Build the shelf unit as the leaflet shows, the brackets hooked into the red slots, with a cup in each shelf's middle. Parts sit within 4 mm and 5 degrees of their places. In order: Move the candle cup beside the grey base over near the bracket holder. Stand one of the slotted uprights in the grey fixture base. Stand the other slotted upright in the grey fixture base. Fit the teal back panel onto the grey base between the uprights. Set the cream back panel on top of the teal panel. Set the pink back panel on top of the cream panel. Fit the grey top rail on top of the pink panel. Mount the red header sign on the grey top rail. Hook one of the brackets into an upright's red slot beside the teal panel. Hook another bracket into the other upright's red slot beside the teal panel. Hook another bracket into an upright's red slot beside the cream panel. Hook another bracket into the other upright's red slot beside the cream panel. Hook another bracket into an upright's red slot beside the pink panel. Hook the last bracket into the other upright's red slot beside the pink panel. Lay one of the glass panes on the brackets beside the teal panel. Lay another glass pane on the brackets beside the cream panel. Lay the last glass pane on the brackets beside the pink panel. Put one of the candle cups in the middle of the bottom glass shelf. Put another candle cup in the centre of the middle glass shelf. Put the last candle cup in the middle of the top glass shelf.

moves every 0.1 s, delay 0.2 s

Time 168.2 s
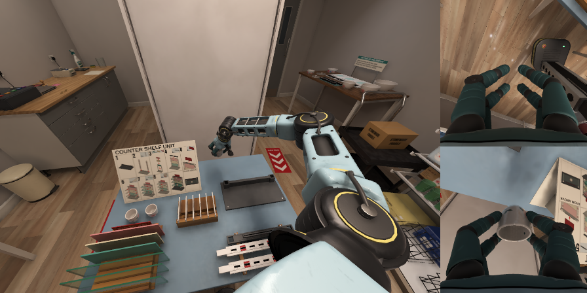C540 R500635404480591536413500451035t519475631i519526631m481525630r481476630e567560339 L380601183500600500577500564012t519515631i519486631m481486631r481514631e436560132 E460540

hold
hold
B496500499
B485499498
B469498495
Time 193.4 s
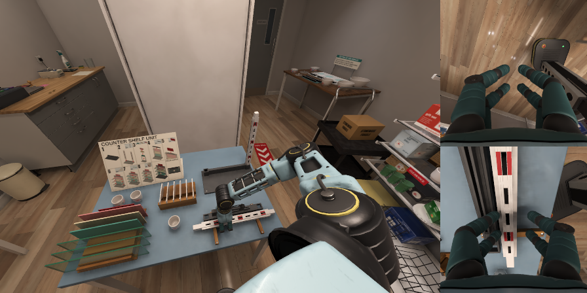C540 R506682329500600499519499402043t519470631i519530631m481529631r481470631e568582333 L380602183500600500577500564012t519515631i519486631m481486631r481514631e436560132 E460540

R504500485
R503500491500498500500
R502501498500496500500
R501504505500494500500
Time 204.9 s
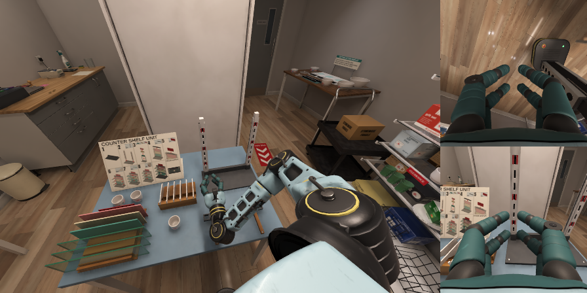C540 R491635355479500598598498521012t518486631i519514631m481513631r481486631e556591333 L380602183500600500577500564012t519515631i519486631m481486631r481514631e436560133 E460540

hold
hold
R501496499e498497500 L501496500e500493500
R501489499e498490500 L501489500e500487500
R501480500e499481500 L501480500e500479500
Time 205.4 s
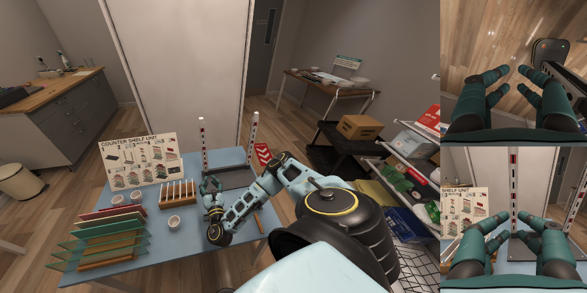C540 R490635354480501598598500520012t518486631i519514631m481514631r481486631e555591332 L380602183500600500577500564012t519515631i519486631m481486631r481514631e436560132 E460540

R501472500e500474500 L501471500e500474500
R501466500e501470501 L502465499e499471500
R501467500e501471501 L502466499e499471500
R501471500e500473500 L502471499e500473500
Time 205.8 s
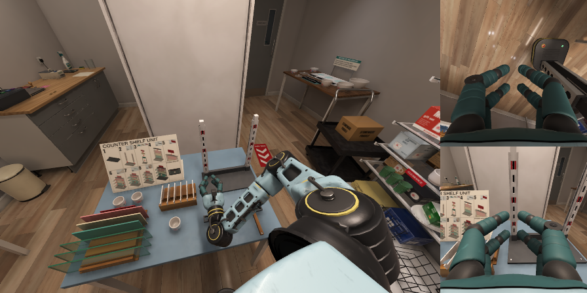C540 R490635354480501598598500520012t518486631i519514631m481514631r481486631e555591333 L380602183500600500577500564012t519515631i519486631m481486631r481514631e436560132 E460540

R501473500e500474500 L501473500e500473500
R501474500e499474500 L501474500e500474500
R501475499e499475500 L501475500e500474500
R502475499e499476499 L501475500e500475500
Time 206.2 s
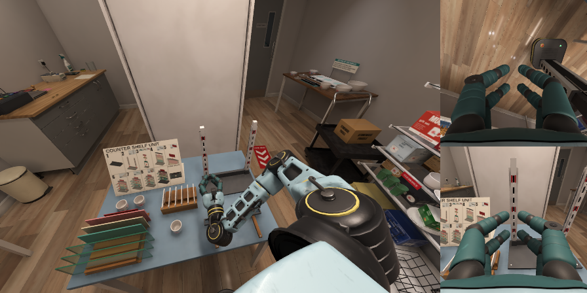C540 R490633354480501598598500520012t518486631i519514631m481514631r481486631e556591333 L380600183500600500577500564012t519515631i519486631m481486631r481514631e436559132 E460540

R502474499e499475499 L501474499e500475500
R501475500e499475499 L501475499e500474500
R501480500e497477498 L502480499e501475500
R501488500 L502488500e501483500
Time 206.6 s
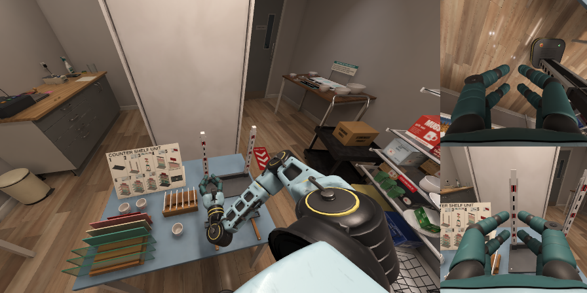C540 R490634354480501598598500520012t518486631i519514631m481514631r481486631e556591333 L380600183500600500577500564012t519515631i519486631m481486631r481514631e436559132 E460540

hold
hold
hold
R501499500500501500500
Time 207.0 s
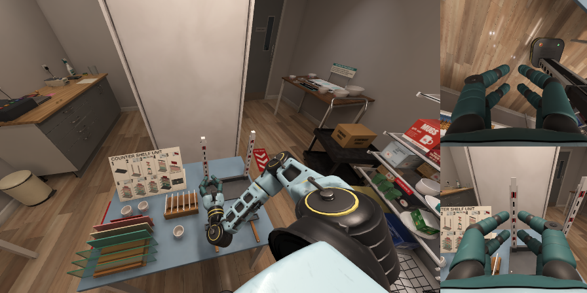C540 R490636354480501598598500520012t518486631i519514631m481514631r481486631e555592332 L380602183500600500577500564012t519515631i519486631m481486631r481514631e436560132 E460540

B505503500
B514508501
B525514502
B535520504
B544526504
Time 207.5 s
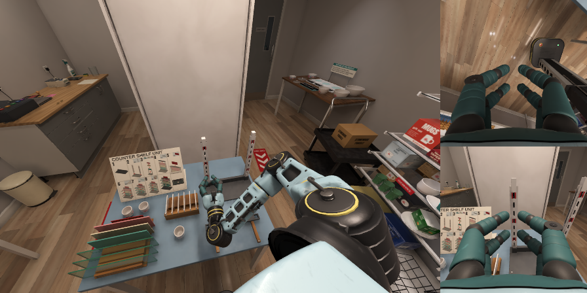C540 R489635354481500598598500519012t518486631i519514631m481514631r481486631e553592333 L380602183500600500577500564012t519515631i519486631m481486631r481514631e434560133 E460540

B551530505
B555532505
B557533505
B557533505
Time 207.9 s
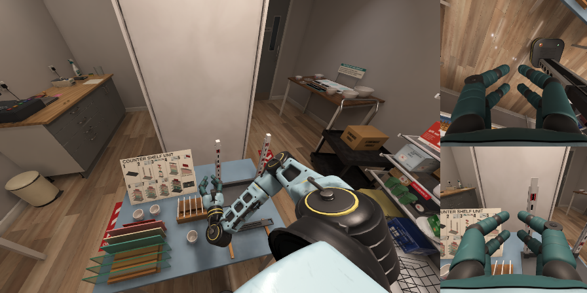C540 R490635354481501598598500519012t518486631i519514631m481514631r481486631e554592333 L380602183500600500577500564012t519515631i519486631m481486631r481514631e435560133 E460540

B554531505
B549528504
B543525503
B535520503
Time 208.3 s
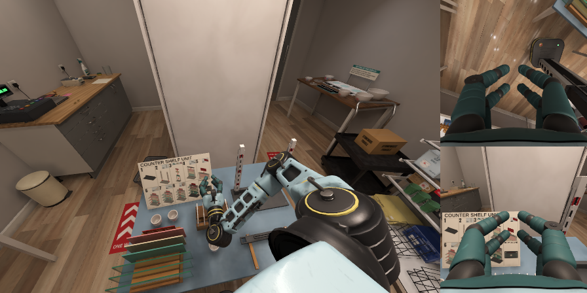C540 R490635354481501598598500519012t518486631i519514631m481514631r481486631e555592332 L380602183500600500577500564012t519515631i519486631m481486631r481514631e437560132 E460540

B525514503
B514508502
hold
hold
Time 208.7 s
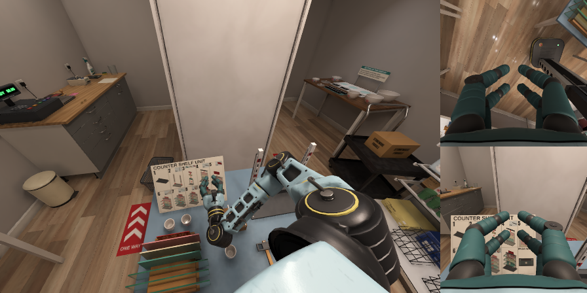C540 R491635354481501598598500519012t518486631i519514631m481514631r481486631e557591332 L381603183501600500577499564012t519515631i519486631m481486631r481514631e439560132 E460540

hold
hold
hold
hold
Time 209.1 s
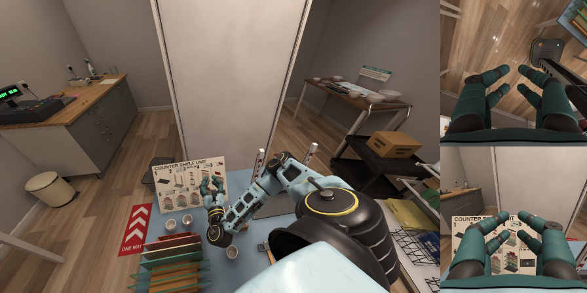C540 R490635354481501598598500519012t518486631i519514631m481514631r481486631e554592333 L380602183500600500577500564012t519515631i519486631m481486631r481514631e436560133 E460540

R500501500499500501500
R501501499498500504500
R500503499496501509500
R497506499494502514500e495503499
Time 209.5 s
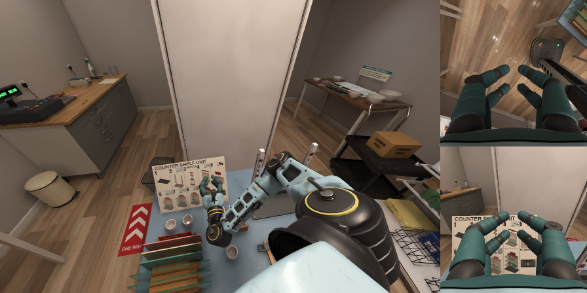C540 R490635354481501598598500519012t518486631i519514631m481514631r481486631e555592332 L380602183501600500577500564012t519515631i519486631m481486631r481514631e437560132 E460540

R494509499491503520500e493504499
R491511498489503526500e491505498
R489514498486505532500e491506497
R488517496484507537500e489508496
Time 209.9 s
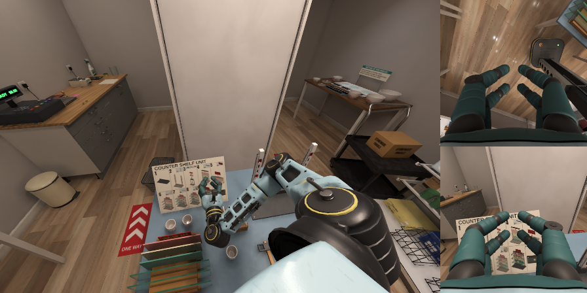C540 R489637354482504598597515517012t518486631i519514631m481514631r481486631e553593332 L380602183500600500577500564012t519515631i519486631m481486631r481514631e436560133 E460540

R487519495482510543500e488509496
R486521493480512547500e487510495
R484522491478515552500e486510494
R482524488477519555500e485511493
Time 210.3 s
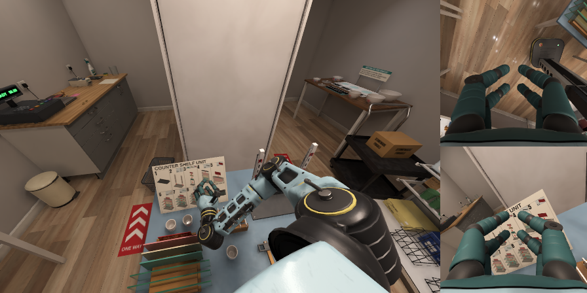C540 R485643353486515598584553504012t518486631i519514631m481514631r481486631e550595331 L380602183500600500577500564012t519515631i519486631m481486631r481514631e436560132 E460540

R481526485475523558500e484512492
R481527482475528560500e483512491
R480527479474532562500e483512490
R480527476474537562500e483512489
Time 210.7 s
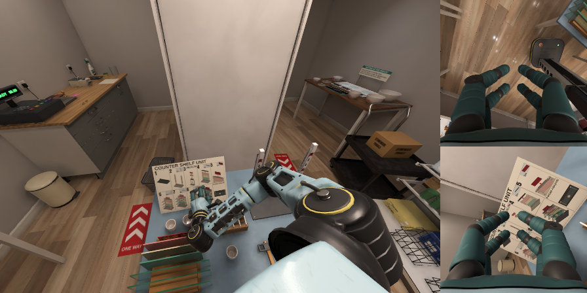C540 R479651350491532594537589473012t518486631i519514631m481514631r481486631e545599329 L380602183500600500577500564012t519515631i519486631m481486631r481514631e436560132 E460540

R479527473474542561500e483512488
R479526470474546559500e483511487
R479525466474550557500e483511486
R479523464475553554500e484510486
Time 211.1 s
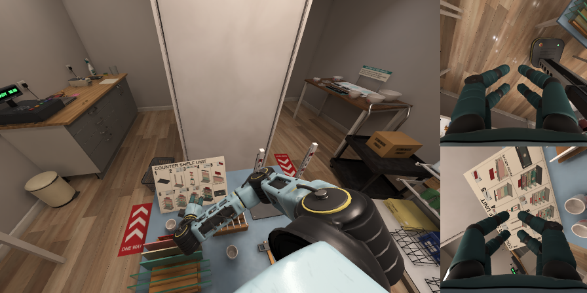C540 R472661342496554584458576450012t518486631i519514631m481514631r481486631e539603325 L380602183500600500577500564012t519515631i519486631m481486631r481514631e436560132 E460540

R479521461475556550500e485510486
R480518461476558545500e485510486
R480515460476558540500e486509486
R481512460477558535500e487508487
